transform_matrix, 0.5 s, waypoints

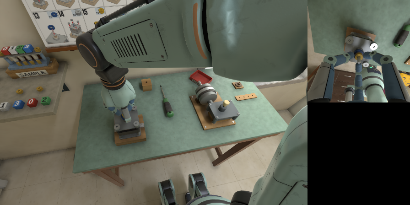R 328 244 152, -1 -1 -100, -26 -96 1, 27, tips 0 -22 147, 19 11 146, -19 10 147. Base. Camera 54 196 571, 57 -12 -81, -20 -98 0
matrix: 0.964 -0.264 -0.007 0.328 -0.265 -0.964 -0.008 0.244 -0.005 0.009 -1.000 0.152; gripper: 0.027; thumb: 0.000 -0.022 0.147; index: 0.019 0.011 0.146; middle: -0.019 0.010 0.147
base: 0.000 0.000 0.000

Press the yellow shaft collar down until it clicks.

matrix: 0.964 -0.265 -0.006 0.328 -0.265 -0.964 -0.007 0.244 -0.004 0.009 -1.000 0.147; gripper: 0.019; thumb: 0.000 -0.017 0.147; index: 0.016 0.009 0.147; middle: -0.014 0.008 0.147
